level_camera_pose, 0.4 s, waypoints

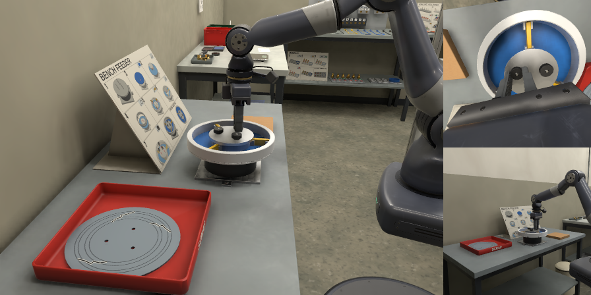R 49 363 923, 0 100 -1, 6 -1 -100, 24. Camera 479, 1 42 91, 100 -1 0
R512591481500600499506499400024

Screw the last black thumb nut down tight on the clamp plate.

R512591481500600499574499433039
